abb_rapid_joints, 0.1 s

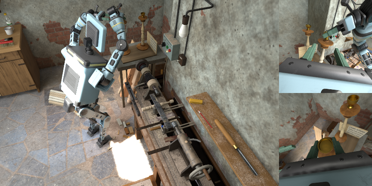R joints 155 1 -62 58 78 -96 39, 532 44 1441, 70 28 -66, 37 -93 0, 43. L joints 128 58 -51 109 113 -44 3, 466 157 1425, 49 -87 -3, -87 -49 -2, 60. Torso joints 416. Base. Camera -635 -1521 2450, 46 52 -72, 75 -67 -1
T_ROB_R: MoveAbsJ [154.7,0.6,-62.3,58.2,77.8,-95.5,39.0], vmax, fine, tool0;
T_ROB_R: g_MoveTo 43.1;
T_ROB_L: MoveAbsJ [128.5,58.0,-51.3,108.6,113.2,-44.5,3.1], vmax, fine, tool0;
T_ROB_L: g_MoveTo 60.2;
Set_torso [416.5];
Set_base [0.0,0.0,0.0];

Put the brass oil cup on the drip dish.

T_ROB_R: MoveAbsJ [154.4,0.9,-62.3,58.8,77.8,-95.5,39.4], vmax, fine, tool0;
T_ROB_R: g_MoveTo 33.1;
Set_base [0.0,-0.1,0.0];
